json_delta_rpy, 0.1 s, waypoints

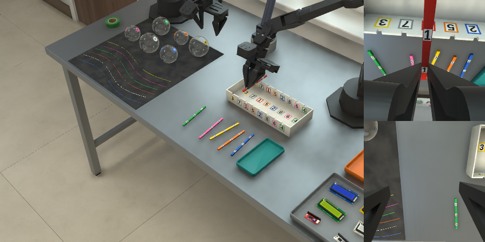R 290 -7 218, -1 -1 -100, -6 100 -1, 66. L 320 200 105, 53 1 -85, -1 100 0, 5. Camera 1328 1064 1179, -47 -57 -68, -73 68 -6

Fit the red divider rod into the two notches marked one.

{"right": {"position": {"x": 0.4, "y": -0.4, "z": 0.5}, "rotation": {"roll": -0.1, "pitch": -0.2, "yaw": -0.1}}, "left": {"position": {"x": -14.8, "y": 4.0, "z": -18.0}, "rotation": {"roll": 0.4, "pitch": 2.2, "yaw": -0.5}, "grip": 0.00}}
